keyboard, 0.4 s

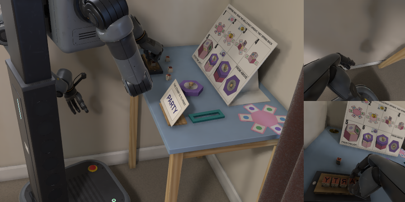R 47 784 1461, -2 95 30, 99 6 -11, 4, tips 16 30 123, 24 57 125, 6 45 63, -14 43 56. L -282 1082 1458, 52 81 -25, 40 -50 -77, 96, tips 17 13 122, 29 -106 123, 6 -107 125, -18 -107 121. Camera 1609, 3 57 82, 100 -5 0

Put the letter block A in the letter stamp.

R> a1 f2 x4
